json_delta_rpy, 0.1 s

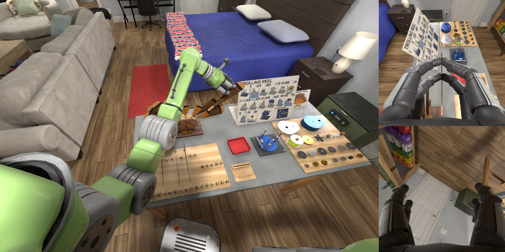R 180 -760 276, 11 -63 -77, 63 64 -44, 126, tips 18 -74 147, 18 74 147, -18 74 147, -18 -74 147. L 709 -64 369, 29 -74 -61, -94 -35 -3, 0, tips 19 4 146, 18 -7 146, -18 -6 146, -18 5 145. Base. Head 12 52. Camera 106 13 803, 60 13 -79, 21 -98 0

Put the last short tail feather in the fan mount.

{"left": {"position": {"x": 15.0, "y": 10.6, "z": 0.3}, "rotation": {"roll": -0.7, "pitch": -0.9, "yaw": -0.2}}}
